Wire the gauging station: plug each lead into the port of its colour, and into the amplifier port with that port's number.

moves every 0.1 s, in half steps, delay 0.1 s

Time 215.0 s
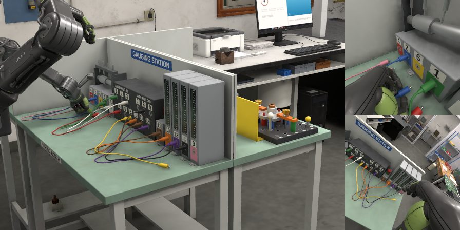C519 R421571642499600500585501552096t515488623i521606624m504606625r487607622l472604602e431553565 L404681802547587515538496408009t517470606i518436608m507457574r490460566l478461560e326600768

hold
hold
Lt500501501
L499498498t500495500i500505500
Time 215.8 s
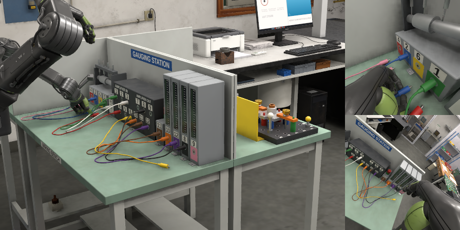C519 R421571642499600500585501552096t515488623i521606624m504606625r487607622l472604602e431553565 L404682802547587516538496408004t517467607i518440608m507457574r490460566l478461560e326600768

L499486498500498500500t501492496i502509495m500500497r500500497l501500497
L496470497t501489494i502512493
L492450493502498499500t501493497i501508496m500500497r500500497l501500497
L489436479500496500500t501496499i501505498m500500497r500500497l501499497
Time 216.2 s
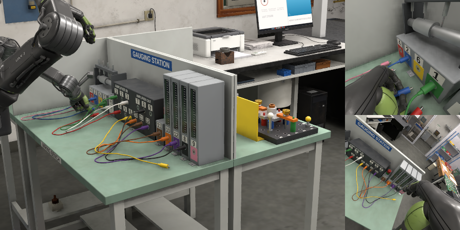C519 R421571642499600500585501552096t515488623i521606624m504606625r487607622l472604602e431553565 L404678801547587516539496408001t517465605i518442607m507457571r490460563l479461557e325599768

L491430453501494502500m500500497
L491438428501494502500t501494498i501507497m500500497r500500497l500500498
L492452409501494502500t501492496i501508496m500500497l500500498
L501462400501494502500t501491495i502509495m500500497r500499497l500500498
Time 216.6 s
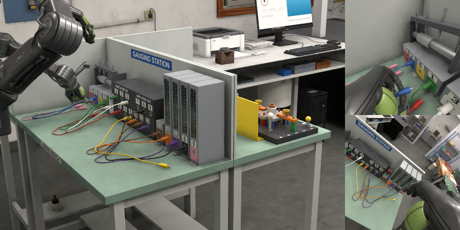C519 R421571642499600500585501552096t515488623i521606624m504606625r487607622l472604602e431553565 L401664790546587518543497410002t517466606i518442608m507457567r490460560l479460554e321594768

L520466401501494502500t501489495i502510494m500500497l500499498e559482491
L537468403501494502500t502489495i502512494r500499498
L552470406501494502500t502488494i502512493m500499498r500499498l500499499
L562476412499494503500t502489495l500499499
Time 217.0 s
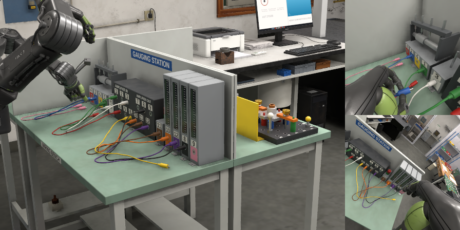C519 R421571642499600500585501552096t515488623i521606624m504606625r487607622l472604602e431552565 L406657769544587521547498412001t517465605i518443608m507456564r490459557l479460552e331590767

L574472431501492502500t502490495i502510494m500499499r499499499
L582478454501492502500t502494498i502506497m500499499r499499499l500499499
L587494485501494502500t502496498i501505497r500498499l500499500
L580508509501496502500t501494497i501507496
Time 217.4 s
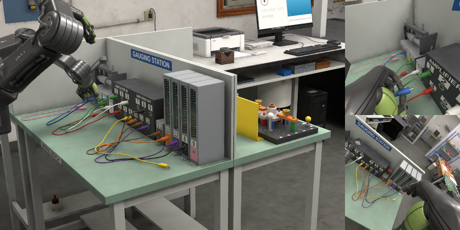C519 R421571641499600500585501552096t515488623i521606624m504606625r487607622l472604602e431552565 L423653757541588524552499414002t517466606i519442608m507455563r490458556l478458550e352589759

L561518522t501492496i501508495r500499500
L536518521500498500500t501491496i502509495
L514510513t502490495i502510494
hold
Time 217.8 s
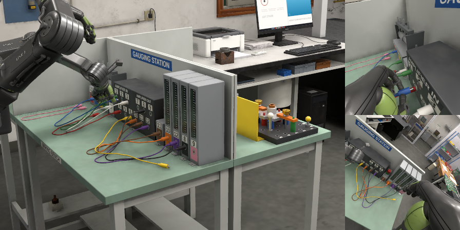C519 R421571642499600500585501552096t515488623i521606624m504606625r487607622l472604602e431552565 L435657760539589525554500416002t517465606i519442608m507455562r490457556l478458551e362592753

Lt502494498i501507497
Lt501496498i501506497
hold
hold
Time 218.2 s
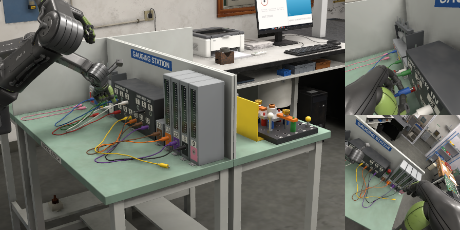C519 R421571641499600500585501552096t515488623i521606624m504606625r487607622l472604602e431552565 L435657760539589525554500416002t517466606i518442608m507455562r490457556l478458551e363593753

L497498504
hold
hold
hold
L506498503
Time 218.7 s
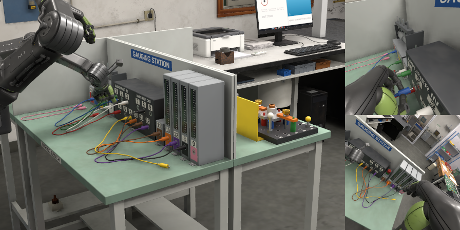C519 R421571642499600500585501552096t515488623i521606624m504606625r487607622l472604602e431552565 L435657761539589525554500416002t517466606i518442608m507455562r490457556l478458551e362593753

L514498509500502500500
L514500509
L511498508
L508498507
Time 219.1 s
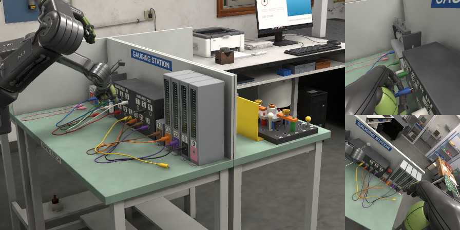C519 R421571642499600500585501552096t515488623i521606624m504606625r487607622l472604602e431552565 L437657762539589524553500415002t517466606i518442608m507455562r490457556l478458551e363593752

L507496505
Lt501495498
Lt502494498i502508496
Lt502492497i502509495
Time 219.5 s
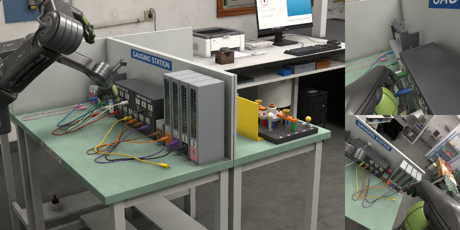C519 R421571641499600500585501552096t515488623i521606624m504606625r487607622l472604602e431552565 L438657763539589524553500415002t517465605i518442608m507455562r490457556l478458551e364593751

Lt502491496i502510494
L503498501t503488494i502513492m500500501
L505496502t504483491i504518488
L510496502t504482490
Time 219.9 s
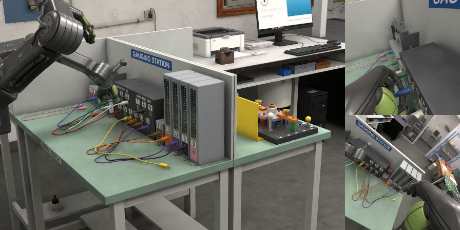C519 R421571642499600500585501552096t515488623i521606624m504606625r487607622l472604602e431552565 L438657763539589524553500415002t517465605i519442608m507455562r490457556l478458551e364593751

L513494502t504481490i504519487
L513496502
L514496504m500500499
L514496504
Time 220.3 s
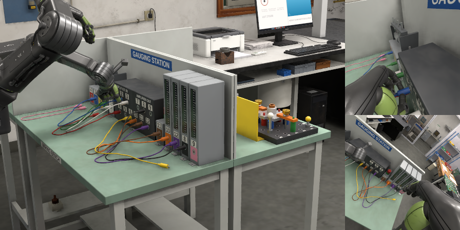C519 R421571642499600500585501552096t515488623i521606624m504606625r487607622l472604602e431552565 L439657764539589525553500415001t516465605i518442608m507455563r490457556l478458551e365594750

L514494506
L515494508
L515494508
hold
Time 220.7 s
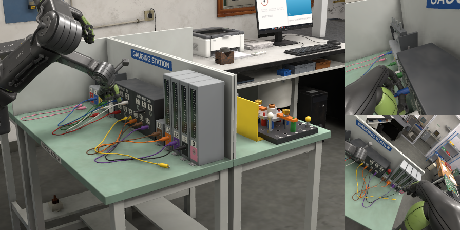C519 R421571641499600500585501552096t515488623i521606624m504606625r487607622l472604602e431552565 L440657764539589524553500415001t515464605i518442608m507455562r490457556l478458551e366594750

hold
L506496503t502490495i502511494
L500498500502500499500t501500500i500501500
L497498499t500502500i500498500
L496496497t500504502i500497500
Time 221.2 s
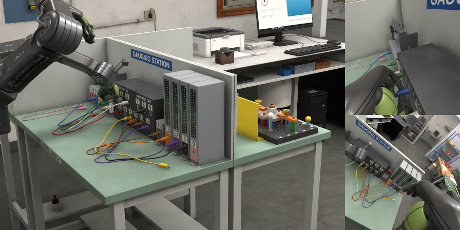C519 R421571641499600500585501552096t515488623i521606624m504606625r487607622l472604602e431552565 L440657764539588525553500415002t515465605i518442608m507455562r490457556l478458551e366594750

L484482491498504501500t500503501
L473470478498510501500t500502500
L475468454500520500500i499498500m500501502r500501501l500501501
L487478430499530498500t501500500m500501506r500501502l501502504
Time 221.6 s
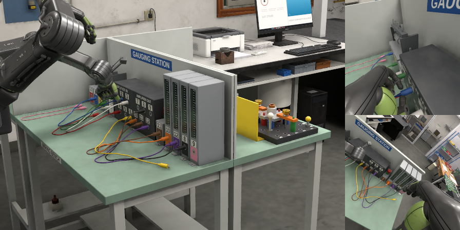C519 R422571642499600500585501552096t515488623i521606624m504606625r487607622l472604602e431552565 L439655763540589524552500414006t515468606i518439608m507455562r490457556l478458551e363591753

L501488413499536498500t502500501i500499500r500502506l500501503e499482498
L511496406500538500500m500500506r500501504l501502505e512488489
L517500400500538500500m500500506r500503504l500500503e524494481
L517500400499538498500r500502504l500500503
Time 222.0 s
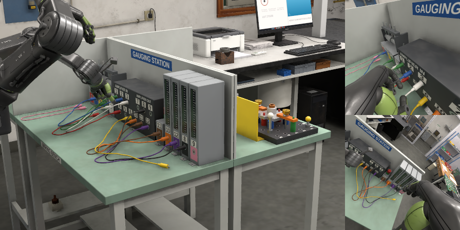C519 R421571642499600500585501552096t515488623i521606624m504606625r487607622l472604602e431552565 L437651744545588513527500404007t517468606i518437608m507456569r490459561l478460555e362588752

L515498401501538497500m499500503l500500502
L514498404499536498500
L512498421499530498500r500499501
L507500444500522500500r500499501l501500501
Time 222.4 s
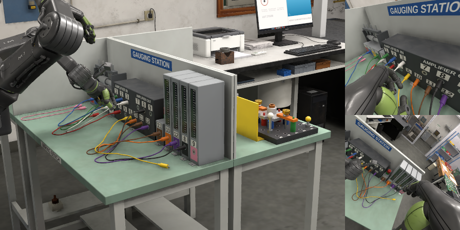C519 R421571641499600500585501552096t515488623i521606624m504606625r487607622l472604602e431552565 L441651722548588500500500400007t517468607i518437608m506456574r490461564l478460558e367587748

L503500471500512500500r500499501
hold
Lr500500501l500501501
hold
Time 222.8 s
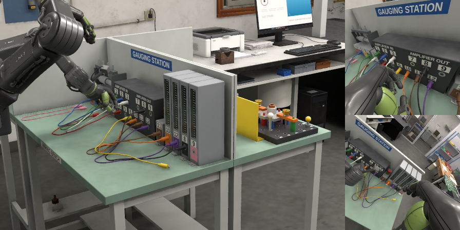C519 R421571641499600500585501552096t515488623i521606624m504606625r487607622l472604602e431552565 L443652714548588495489500401007t517468607i518437608m506456574r490460565l479460559e370587746

hold
hold
B500496500
B500486500
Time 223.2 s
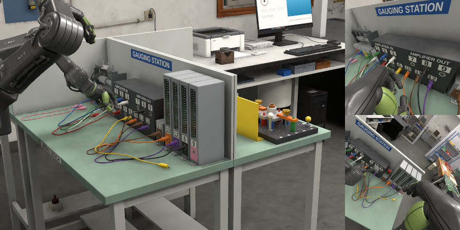C519 R421571641499600500585501552096t515488623i521606624m504606625r487607622l472604602e431552565 L443652714548588495489500401007t517468607i518437608m506456574r490460566l479461560e370587746

B500472501
B500460502
B499453501
B499451501
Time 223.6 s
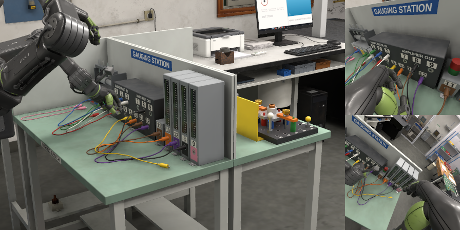C519 R428571631499600500585501553096t515488623i521606624m504606625r487607622l472604602e436553556 L449652704548587495490499401007t517468607i518437608m506456574r490460566l479461560e375587737

B500457501
B500468501
L494498510 B500483501
hold
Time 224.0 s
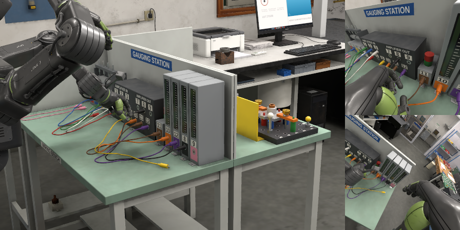C519 R437571615498600501585501553096t515488623i521606624m504606625r487607622l472604602e446552541 L458652689548588495490500400007t517468607i518437608m506456574r490460566l479461560e384587722

hold
hold
hold
hold
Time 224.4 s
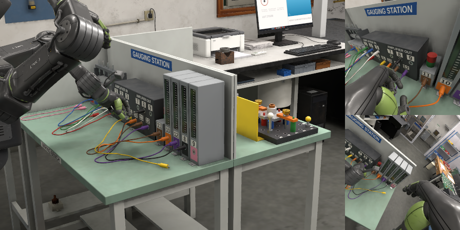C519 R436571618499600500585501553096t515488623i521606624m504606625r487607622l472604602e447552541 L457652691548587495490499400007t517468607i518437608m506456574r490460566l479461560e384587721

hold
hold
hold
hold
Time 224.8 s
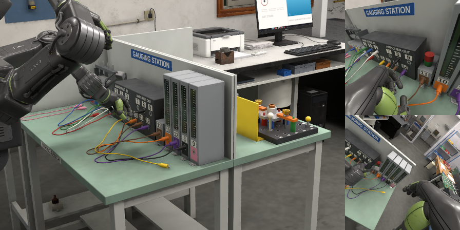C519 R437571616499600500585501553096t515488623i521606624m504606625r487607622l472604602e447553540 L458652689548588495490500400007t517468607i518437608m506456574r490460566l479461560e385587720

L511510478500508500500
L529524453500516500500
L542538434500524500500
L548544424501528497500
